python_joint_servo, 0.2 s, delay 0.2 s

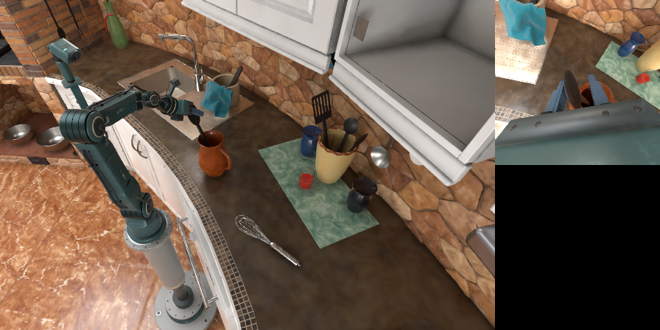R joints -48 -11 128 32 19 -10, 353 177 271, 75 8 -65, 40 -84 36, 41. Camera -35 -649 921, 42 54 -73, 79 -62 0
arm.servo_j([-0.837, -0.184, 2.227, 0.564, 0.333, -0.175])
arm.gripper.move(0.041)

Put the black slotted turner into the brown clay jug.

arm.servo_j([-0.866, -0.230, 2.138, 0.614, 0.643, -0.275])
